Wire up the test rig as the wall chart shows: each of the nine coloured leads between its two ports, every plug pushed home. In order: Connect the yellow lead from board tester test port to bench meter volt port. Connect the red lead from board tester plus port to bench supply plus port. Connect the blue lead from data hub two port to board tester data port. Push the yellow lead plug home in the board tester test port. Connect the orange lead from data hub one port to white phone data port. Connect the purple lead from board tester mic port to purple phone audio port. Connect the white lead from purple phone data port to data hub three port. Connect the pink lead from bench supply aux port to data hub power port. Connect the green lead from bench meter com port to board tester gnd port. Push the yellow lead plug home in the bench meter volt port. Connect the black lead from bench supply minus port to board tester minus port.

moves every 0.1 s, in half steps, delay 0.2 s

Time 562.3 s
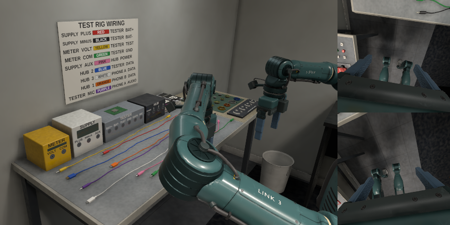C523 R585604457500600500567500574110e655561481 L523609419500600500567500574110e512566346

hold
B502499500
B508497501
B516494502
B525492504
B533489505
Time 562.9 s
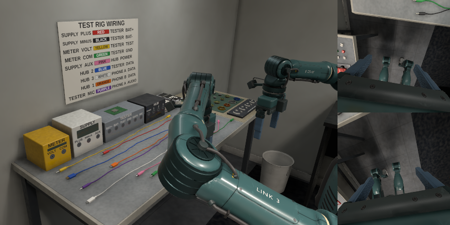C523 R582604461500600500567500574110e653560484 L521609423500600500567500574110e511566348

B540486506
B546484506
B552482507
B557481508
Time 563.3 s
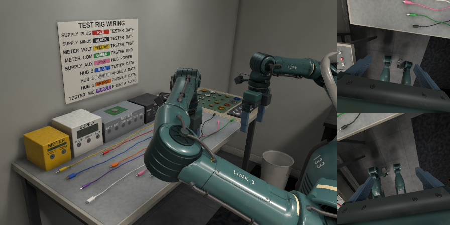C523 R573604474500600500566500576110e643560500 L512609435500600500566500575110e502566362

B561479509
B563478509
B565478509
B566478510
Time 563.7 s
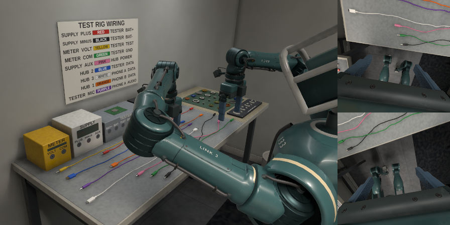C523 R557604497500600500564500577110e626560525 L497609457500600500564500577110e489566383

B566477510
B565477509
B563478509
B560480509
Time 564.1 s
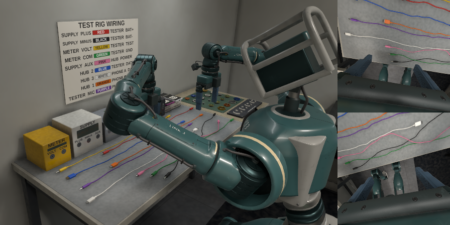C523 R538604522500600500561500579110e607561551 L479609479500600500561500579110e474566405

B556481508
B550483507
B544485506
B538487505
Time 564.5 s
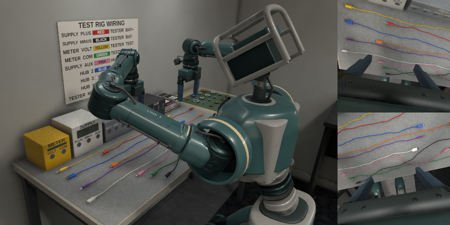C523 R522605542500600500559500580110e590561573 L464609499500600500559500580110e460566424

B531489504
B523492503
B515495502
hold
